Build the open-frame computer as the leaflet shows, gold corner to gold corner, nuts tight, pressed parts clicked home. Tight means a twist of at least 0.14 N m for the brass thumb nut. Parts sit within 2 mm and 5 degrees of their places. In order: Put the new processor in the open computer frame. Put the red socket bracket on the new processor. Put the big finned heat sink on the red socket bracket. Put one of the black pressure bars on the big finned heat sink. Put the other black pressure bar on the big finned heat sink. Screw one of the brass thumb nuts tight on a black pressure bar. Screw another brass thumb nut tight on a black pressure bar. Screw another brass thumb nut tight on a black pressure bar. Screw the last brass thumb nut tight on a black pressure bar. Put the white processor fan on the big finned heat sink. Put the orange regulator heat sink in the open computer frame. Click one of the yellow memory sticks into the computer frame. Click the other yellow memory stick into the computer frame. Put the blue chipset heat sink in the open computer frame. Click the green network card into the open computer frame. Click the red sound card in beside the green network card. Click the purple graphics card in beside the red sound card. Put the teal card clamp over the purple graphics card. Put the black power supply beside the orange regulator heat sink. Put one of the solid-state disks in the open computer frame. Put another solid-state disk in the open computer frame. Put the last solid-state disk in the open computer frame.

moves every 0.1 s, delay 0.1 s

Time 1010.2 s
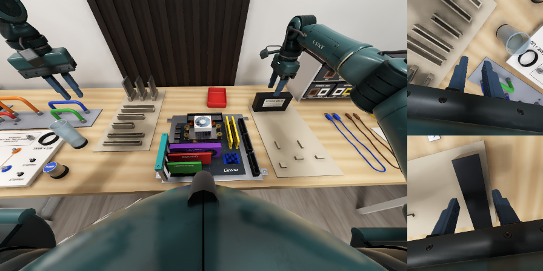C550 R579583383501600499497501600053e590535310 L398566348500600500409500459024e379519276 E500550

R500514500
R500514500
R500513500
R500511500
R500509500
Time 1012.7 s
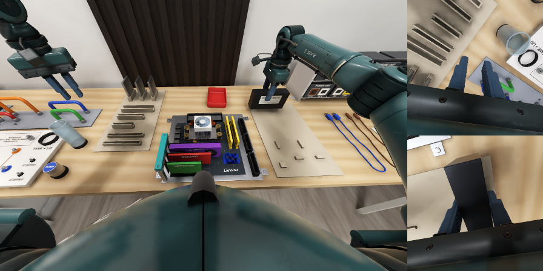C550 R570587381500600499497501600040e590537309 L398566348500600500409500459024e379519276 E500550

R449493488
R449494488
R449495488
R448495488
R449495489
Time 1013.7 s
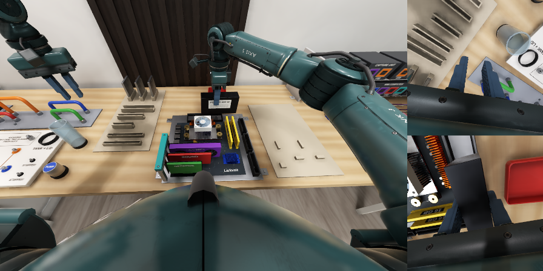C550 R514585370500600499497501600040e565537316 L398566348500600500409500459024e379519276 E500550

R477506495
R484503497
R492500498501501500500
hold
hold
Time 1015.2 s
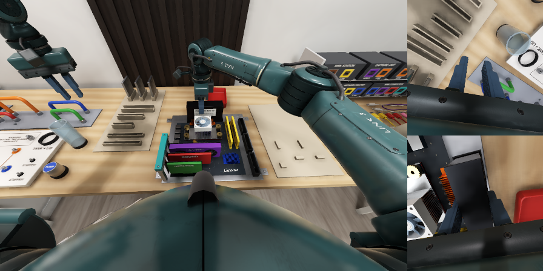C550 R501594367500600500498500600040e556540316 L398566348500600500409500459024e379519276 E500550

hold
hold
R500500499500500500510
R500500499500500500505
hold
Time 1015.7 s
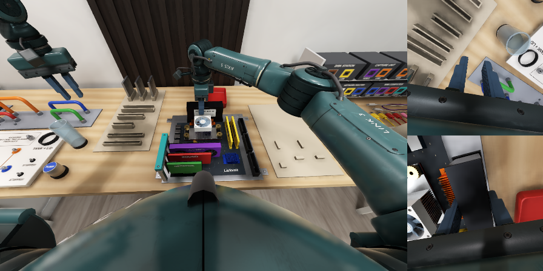C550 R501594367500600500498500600046e556541316 L398566348500600500409500459024e379519276 E500550

R501501500
R501500500
R500492500
R500482500
R502472499
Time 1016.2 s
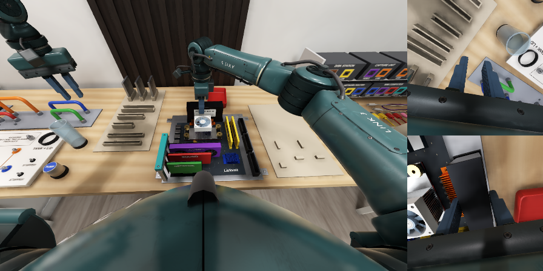C550 R501591367500600500498500600045e556540316 L398566348500600500409500459024e379519276 E500550

R507466497
R520467493
R533473487
R542481484 L501500500
R545487483500500500540
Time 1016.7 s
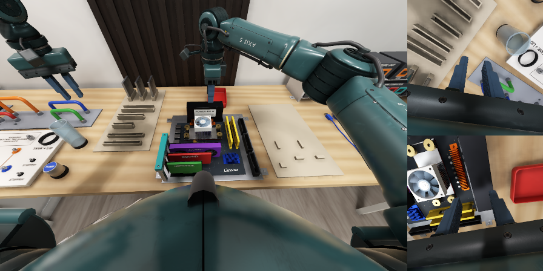C550 R512575363500600500498500600045e566533315 L398566348500600500409500459024e379519276 E500550

R546491483500500500540
R547492482499500499540
R547492482499500499540
R546492483499500500540e541495480
R546493483499500500537e541492476
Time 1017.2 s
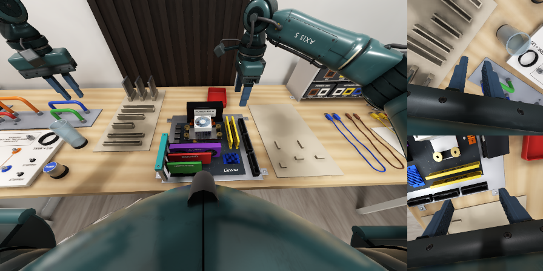C550 R537570353500600500498500600078e592532308 L398566348500600500409500459024e379519276 E500550

R546493482e538492474
R546492482e535496473
R546492483
R546492483
R546493483
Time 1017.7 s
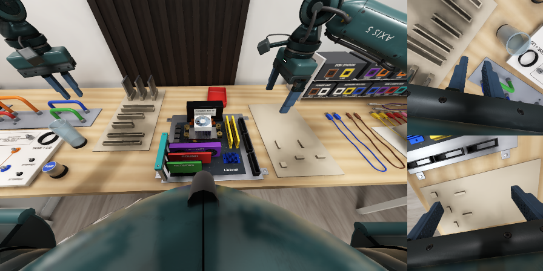C550 R563565343500600500498500600110e613529294 L398565348500600500409500459024e379519276 E500550

R546492483500500499500
R544492483
R539493485
R532495488
R523496492
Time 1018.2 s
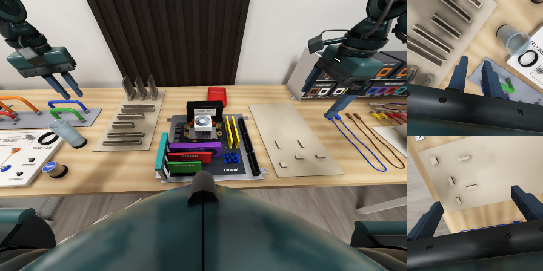C550 R586561334500600500498500600110e626530277 L398565348500600500409500459024e379519276 E500550

R515497495
R508499497
hold
hold
hold
B500500496
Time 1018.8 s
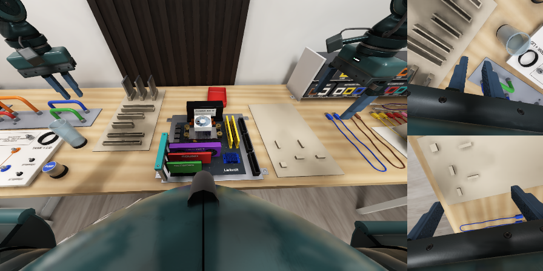C550 R592560331500600500498500600110e629531271 L398565348500600500409500459024e379519276 E500550

B501502485
B504505470
B506507455
B507508443
B508509435
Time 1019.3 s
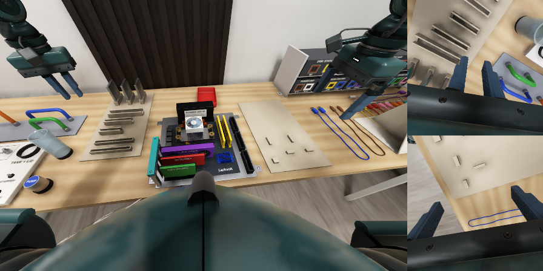C550 R592560331500600499498501600110e629531274 L398565348500600500409500459024e379519273 E500550

B509510432
B509510433
B508509438
R500500500 B506507448
B505505460
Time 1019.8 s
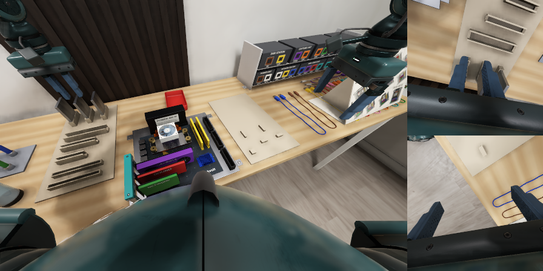C550 R592560331500600500498500600110e628531274 L398565348500600500409500459024e379519273 E500550

B503504474
B501502489
hold
hold
hold
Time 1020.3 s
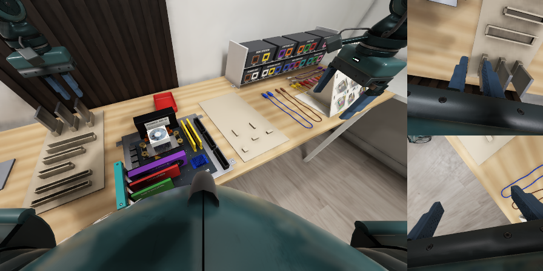C550 R592560332500600500498500600110e629531272 L398565348500600500409500459024e379519276 E500550

hold
L495503503
L490506507
L485510512
L480513516500499500500
L476515518
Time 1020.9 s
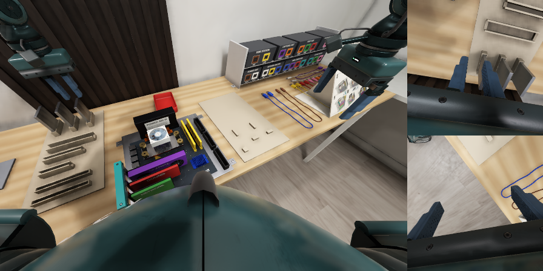C550 R592560331500600500498500600110e629531272 L394568351500600500409500459024e380520278 E500550

L475516519
L477514517
L481512514
L487508510501499500500
L491505507
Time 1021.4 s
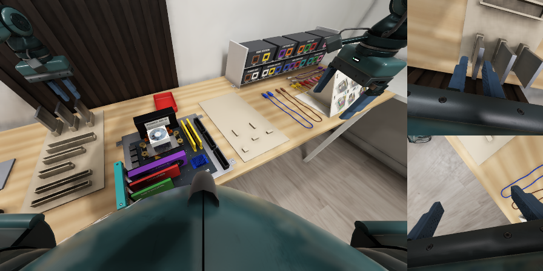C550 R592560331500600500498500600110e629531272 L382576360500600499409500458024e385523286 E500550

L496503504
L499501501
hold
hold
L499505500
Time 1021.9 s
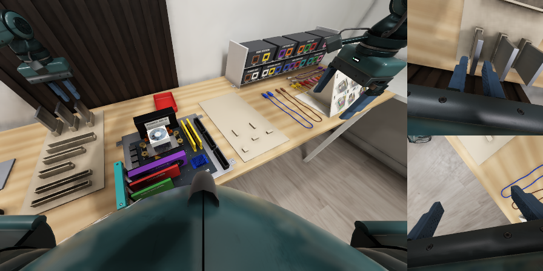C550 R592560331500600500498500600110e629531272 L380577362500600500409500457024e386524288 E500550

L499510500499500500500
L499515500
L500518500
L500517500e499504498
L500514500e500501500
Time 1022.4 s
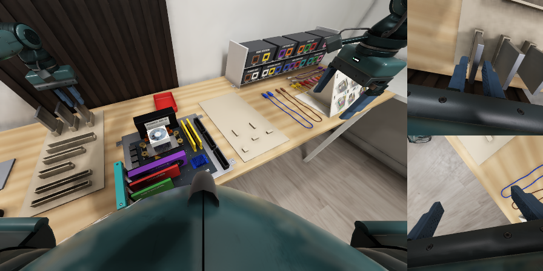C550 R592560331500600499498501600110e629531272 L379584362500600499409500458024e386526288 E500550

L500508500
hold
hold
L500500500500500500476
hold
hold
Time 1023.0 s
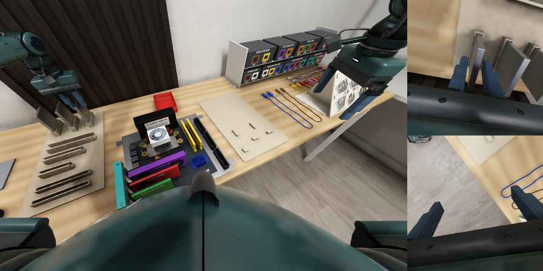C550 R592560331500600499498501600110e629531272 L379587362500600499409500457023e385527288 E500550

hold
hold
hold
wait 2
L500491500
L501481500
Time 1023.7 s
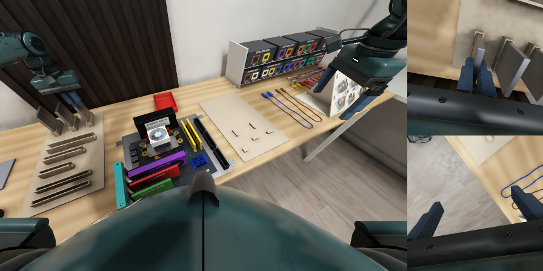C550 R592560331500600499498501600110e629531272 L379587362500600499409500457008e386527288 E500550

L504470500
L510464499
L523464498
L536468497
L545475497e504486498
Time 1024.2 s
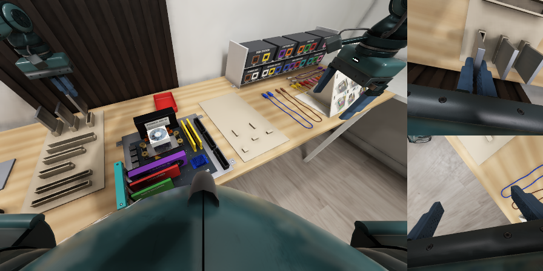C550 R592560331500600499498501600110e629531272 L384572362500600499410500457008e386521287 E500550

L549482496500500500500e506485501
L550485496
L550486496
L550487496
L550488496
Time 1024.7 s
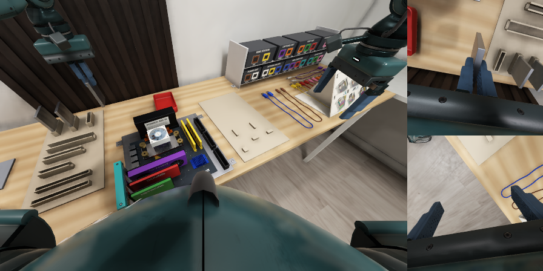C550 R592560331500600499498501600110e629531272 L411561360500600500410500457008e390514289 E500550

L551490496e516489511
L551492496e519487512
L552496495500499500500
L552499496
L552500496
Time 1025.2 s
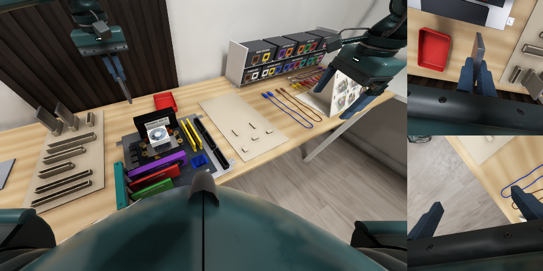C550 R592560332500600500498501600110e629531272 L439556357499600500410499457008e399509295 E500550

L552500496e527493515
L552500495e529492514
L551500496e531494514
L551500496e533496514
L552501496e536497513
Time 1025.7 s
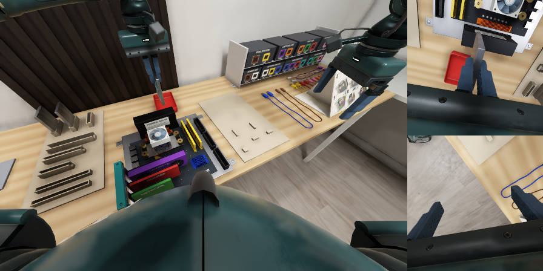C550 R592560332500600500498500600110e629531272 L468556354499600500410499457008e414506303 E500550

L551506496e537499512
L548513496
L538526497500499500500
L527538498
L514539499
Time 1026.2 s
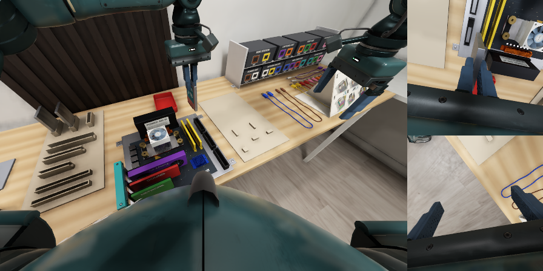C550 R592560331500600500498501600110e629531272 L494562352499600499410499456008e433507310 E500550

L505534499e502512505
L501525500
L500517500
L500509500
hold
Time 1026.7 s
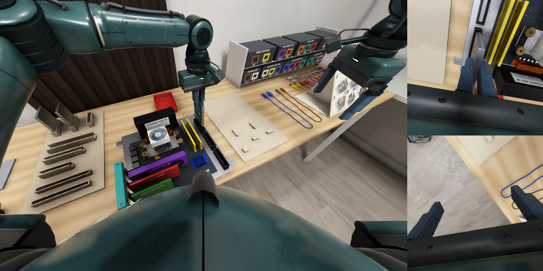C550 R592560331500600500498500600110e629531272 L498579352500600499410499456008e436514312 E500550

hold
hold
L499501501
L499504502500501499500
L499507502
L499508501
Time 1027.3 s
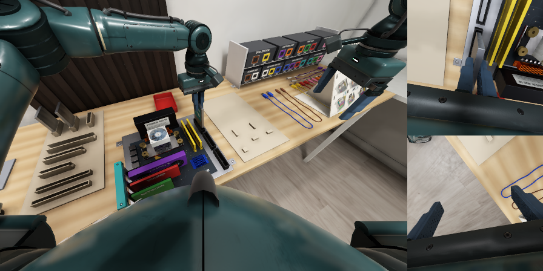C550 R592560331500600499498501600110e629531272 L498581352500600499410500456008e435515313 E500550

L500509500
L500510500
L500509500
L500507500
L500506500
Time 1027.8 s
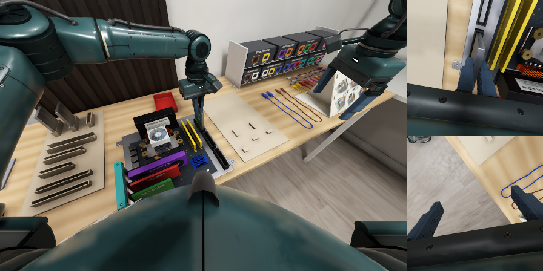C550 R592560331500600499498501600110e629531272 L498586352501600499410500457008e435518313 E500550

L500505500
L500503500
L499502500
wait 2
L500506500
L500510500
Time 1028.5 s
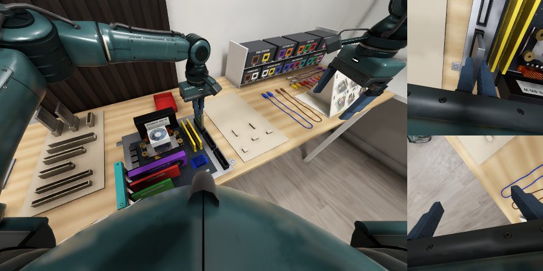C550 R592560332500600500498500600110e629531272 L498587352501600499410500457008e435519314 E500550

L499514501
L499517501
L499518501
L499517501
L499512501
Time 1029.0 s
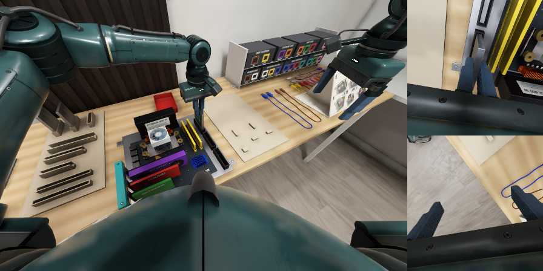C550 R592560332500600500498500600110e629531272 L498588353501600500410500457008e435520315 E500550

L499506500e501499500
L499502500e501496499
L499498500
hold
hold
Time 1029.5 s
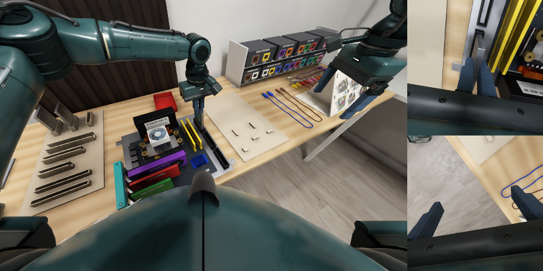C550 R592560331500600499498501600110e629531272 L498587352501600499410500457008e435518313 E500550

hold
hold
hold
L500499500500500500510
L500499500500500500506
hold
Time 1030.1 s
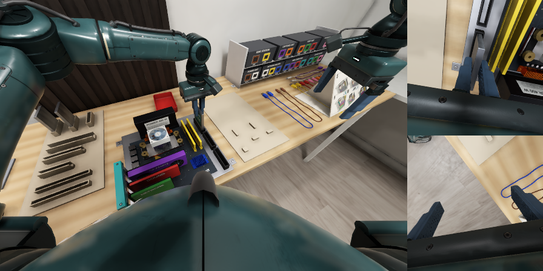C550 R592560332500600500498500600110e629531272 L498587352500600500410500457017e435518313 E500550

L500500500
L500499500
L500491500
L499481500
L494471499
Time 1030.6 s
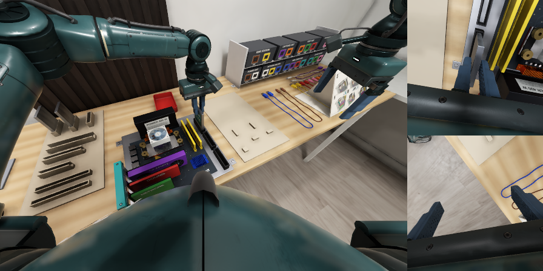C550 R592560331500600499498501600110e629531272 L498584352500600500410500457014e435517313 E500550

L487468500
L470477501
L455491501e464493489
L447499501e460497487
L446501501500500500509e459501485
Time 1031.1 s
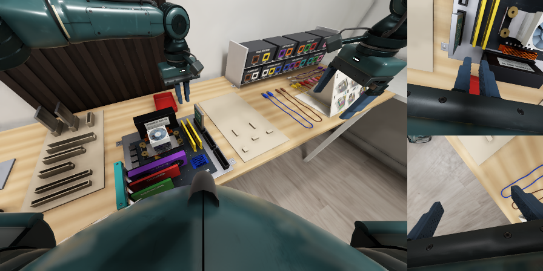C550 R592560331500600499498501600110e629531272 L482573352501600500410500457014e424512309 E500550

L447502501e462504484
L447502502e465504483
L447502502e468504482
L447502501
L447502501
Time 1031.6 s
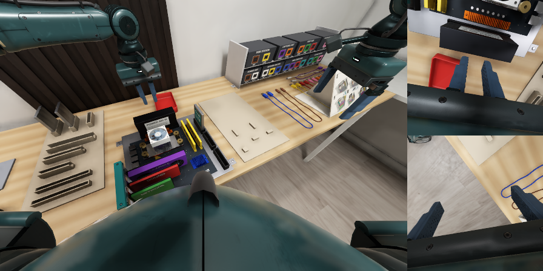C550 R592560332500600500498500600110e629531272 L453574353501600500410501457023e403513300 E500550

L446501501
L446502501
L447502502e481504482
L447501502
L447501501
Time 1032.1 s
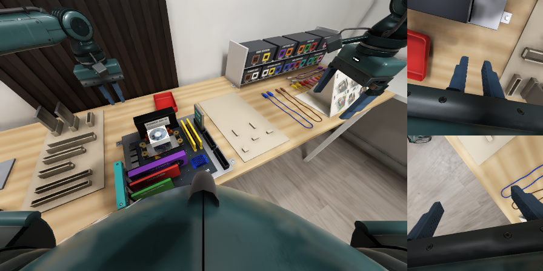C550 R592560331500600500498500600110e629531272 L423575354501600500410501457023e389517289 E500550

L447502501
L447502501
L447502501e492504490
L447501501500501501500e495502494
L447501502e497503497
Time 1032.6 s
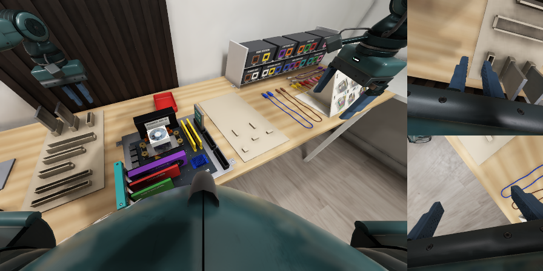C550 R592560331500600500498500600110e629531272 L393576355501600500410501457023e382521282 E500550

L449502501e499504501
L455502501
L464501501
L474500501
L483500501
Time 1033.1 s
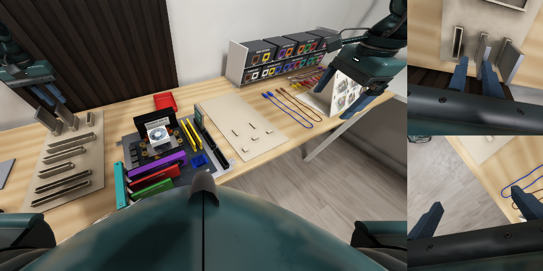C550 R592560331500600499498501600110e629531272 L369577356501600500410500457023e382523282 E500550

L491501500
hold
hold
hold
L501504500
L501510500
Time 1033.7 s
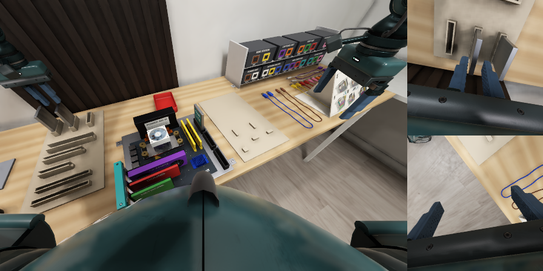C550 R592560331500600499498501600110e629531272 L366577356500600500409500458023e382524283 E500550

L500515500
L500518501
L500517500
L500514500
L500508500
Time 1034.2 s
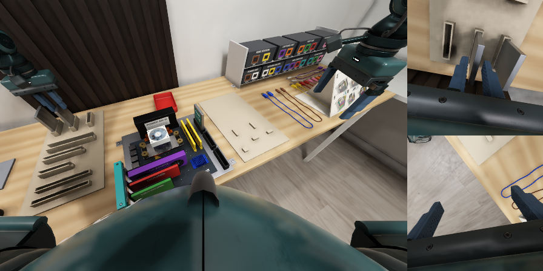C550 R592560331500600499498501600110e629531272 L366585356500600500409500457023e381527283 E500550

L500504500
hold
L500500500
L500500500500500500477
hold
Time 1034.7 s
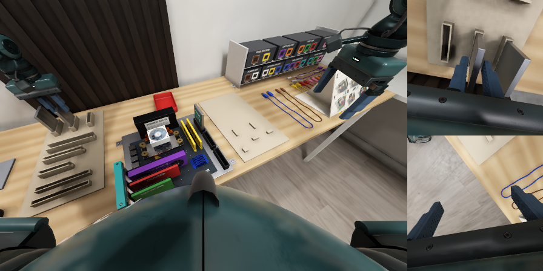C550 R592560331500600499498501600110e629531272 L366587356500600500409500457023e381528283 E500550

hold
hold
hold
hold
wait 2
L500490500
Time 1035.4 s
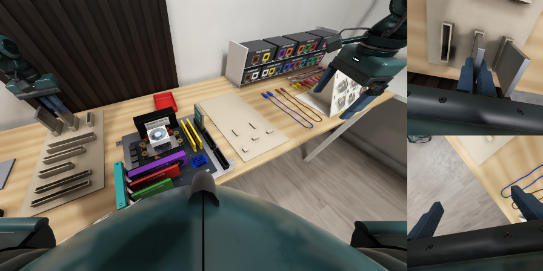C550 R592560331500600499498501600110e629531272 L366587356500600500409500457008e381528283 E500550

L501479500e502488501
L505469499
L512463498
L526464496
L540470494
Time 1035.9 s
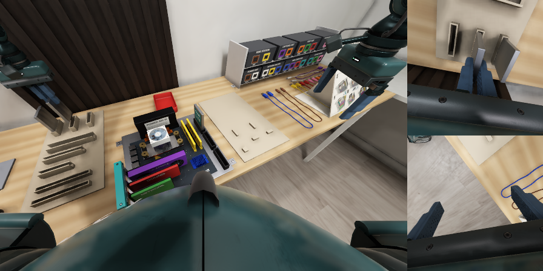C550 R592560331500600499498501600110e629531272 L368575356500600500410500457008e382523282 E500550

L548477492
L551484492499499499500e500491495
L552487492e502490499
L554488492e504491502
L553489491e506491505
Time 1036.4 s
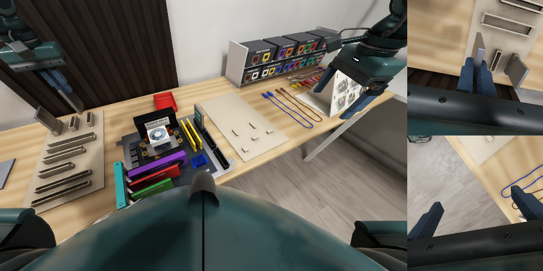C550 R592560331500600499498501600110e629531272 L394563351500600500410500457008e381517278 E500550

L553489492e508491507
L554489492e510491510
L553491492e513489512
L553493492e515488513
L554494491e517488514
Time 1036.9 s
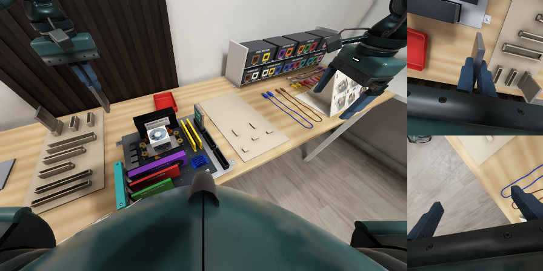C550 R592560331500600499498501600110e629531272 L423557346500600499410500457008e386512283 E500550

L554496491e520488516
L554498492
L554498492
L554499492
L554500492e531489518
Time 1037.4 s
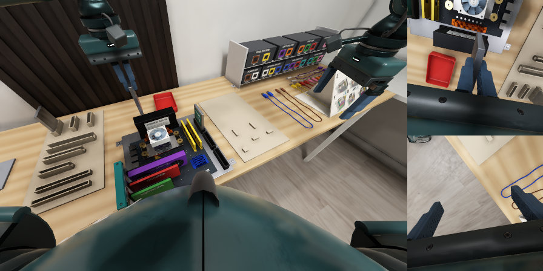C550 R592560331500600499498501600110e629531272 L453555341500600499410500457008e398505292 E500550

L553502491e534489517
L553504492e536492517
L554508492e538495517
L552512492e539498516
L551516492e540502515
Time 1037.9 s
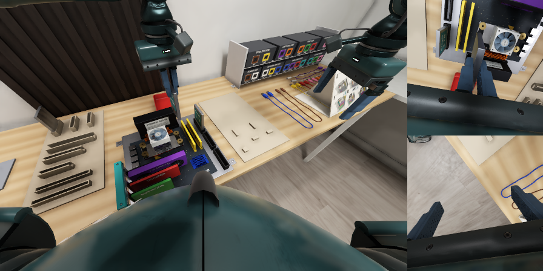C550 R592560331500600499498501600110e629531272 L483557337500600499410500457008e417501302 E500550

L547523492e538506514
L540530494
L526534496
L512534498
L504527500
